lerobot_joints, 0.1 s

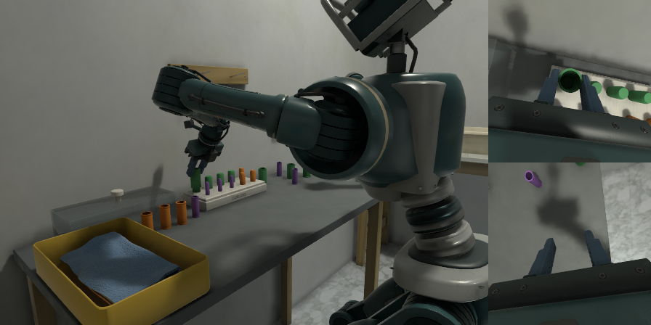R joints -4 91 26 128 -85 95 38, 352 -370 183, 25 0 -97, 1 -100 0, 47. L joints 106 26 -113 91 -109 61 75, 604 104 110, 56 0 -83, 1 -100 0, 33. Torso joints 288. Base. Camera -237 741 345, 68 -70 -20, -72 -69 -2
{"right_j1.pos": -4.3, "right_j2.pos": 90.9, "right_j3.pos": 25.8, "right_j4.pos": 127.5, "right_j5.pos": -84.8, "right_j6.pos": 95.3, "right_j7.pos": 37.6, "right_grip.pos": 43, "left_j1.pos": 106.4, "left_j2.pos": 25.7, "left_j3.pos": -113.1, "left_j4.pos": 91.5, "left_j5.pos": -109.3, "left_j6.pos": 60.8, "left_j7.pos": 74.6, "left_grip.pos": 30, "t1.pos": 288.3, "forward.pos": 0.0, "left.pos": 0.0, "turn_left.pos": 0.0}

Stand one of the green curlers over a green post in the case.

{"right_j1.pos": -4.3, "right_j2.pos": 91.0, "right_j3.pos": 25.8, "right_j4.pos": 127.5, "right_j5.pos": -84.7, "right_j6.pos": 95.2, "right_j7.pos": 37.6, "right_grip.pos": 43, "left_j1.pos": 105.8, "left_j2.pos": 25.6, "left_j3.pos": -113.3, "left_j4.pos": 91.5, "left_j5.pos": -110.2, "left_j6.pos": 60.5, "left_j7.pos": 75.3, "left_grip.pos": 26, "t1.pos": 288.3, "forward.pos": -0.2, "left.pos": 0.2, "turn_left.pos": 0.0}
